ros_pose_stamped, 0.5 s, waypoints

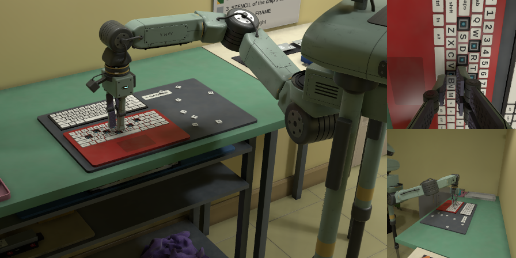R 717 156 47, 0 0 -100, 91 -41 0, 14. Base. Camera -259 1358 877, 46 -75 -48, -84 -54 3
pose: {position: {x: 0.7167, y: 0.1557, z: 0.0468}, orientation: {x: -0.839, y: -0.544, z: 0.000, w: 0.000}}
gripper: {position: 0.0144}
base: {forward: 0.0000, left: 0.0000, turn_left: 0.000}

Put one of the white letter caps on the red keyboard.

pose: {position: {x: 0.7168, y: 0.1562, z: 0.0423}, orientation: {x: -0.840, y: -0.543, z: -0.002, w: -0.002}}
gripper: {position: 0.0098}
base: {forward: -0.0001, left: 0.0000, turn_left: 0.000}
